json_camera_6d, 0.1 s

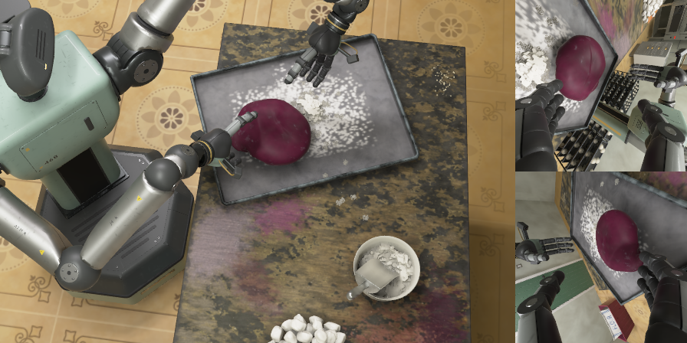R -41 -85 1824, 54 -27 80, -43 73 54, 112, tips 0 -66 145, 23 64 147, 0 64 147, -23 65 146. L 109 -237 1885, -52 76 38, -45 14 -88, 113, tips 0 66 145, 23 -64 147, 0 -64 146, -23 -64 147. Camera 1848, -2 -38 -93
{"right": {"position": [-0.041, -0.085, 1.824], "rotation": [0.725, 0.631, -0.276, -0.427, 0.726, 0.538], "gripper": 0.112, "thumb": [0.000, -0.066, 0.145], "index": [0.023, 0.064, 0.147], "middle": [0.000, 0.064, 0.147], "ring": [-0.023, 0.065, 0.146]}, "left": {"position": [0.109, -0.237, 1.885], "rotation": [0.729, 0.629, -0.269, -0.447, 0.141, -0.883], "gripper": 0.113, "thumb": [0.000, 0.066, 0.145], "index": [0.023, -0.064, 0.147], "middle": [0.000, -0.064, 0.146], "ring": [-0.023, -0.064, 0.147]}}

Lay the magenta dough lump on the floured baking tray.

{"done": true}
